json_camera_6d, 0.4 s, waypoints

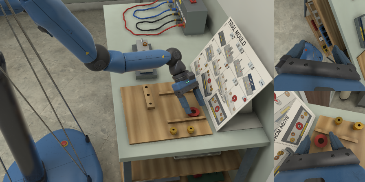R 236 64 1260, 42 90 8, -81 41 -43, 64. L -377 -276 1504, 42 44 79, 83 18 -53, 94. Base. Camera 968, 0 -72 -69
{"right": {"position": [0.236, 0.064, 1.260], "rotation": [0.417, -0.116, -0.902, -0.806, 0.412, -0.425], "gripper": 0.064}, "left": {"position": [-0.377, -0.276, 1.504], "rotation": [0.380, -0.878, 0.291, 0.826, 0.181, -0.534], "gripper": 0.094}, "base": [0.000, 0.000, 0.000]}

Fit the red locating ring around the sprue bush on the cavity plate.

{"right": {"position": [0.235, 0.077, 1.272], "rotation": [0.417, -0.116, -0.902, -0.806, 0.412, -0.425], "gripper": 0.064}, "left": {"position": [-0.378, -0.276, 1.503], "rotation": [0.380, -0.878, 0.291, 0.826, 0.180, -0.535], "gripper": 0.094}, "base": [0.000, 0.000, 0.000]}
